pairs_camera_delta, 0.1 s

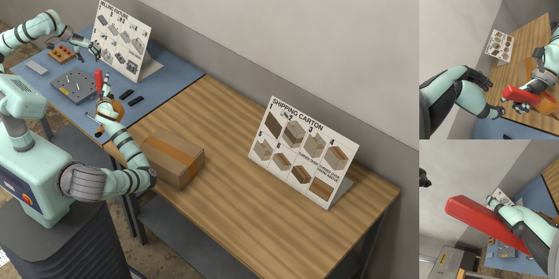R -472 -237 1990, -77 -58 26, 54 -39 74, 0, tips 55 81 66, 18 31 65, 3 33 60. L -462 -309 1895, 13 67 73, -99 9 9, 44, tips 13 -11 105, 18 -67 106, 4 -67 105. Base. Camera 1643, -5 -68 -73

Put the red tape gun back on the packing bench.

R: position x=+0 y=+0 z=+0 rotation rx=-0.4 ry=+0.3 rz=-0.3 thumb thumb_x=-1 thumb_y=-1 thumb_z=+1 index index_x=+1 index_y=+1 index_z=-7 middle middle_x=+1 middle_y=+3 middle_z=-7 | L: position x=+14 y=+11 z=-6 rotation rx=+0.2 ry=+3.3 rz=+8.6 grip=+1 thumb thumb_x=+0 thumb_y=+0 thumb_z=+0 middle middle_x=+0 middle_y=+0 middle_z=+0 | base forward=+0 left=+0 turn_left=+0.0
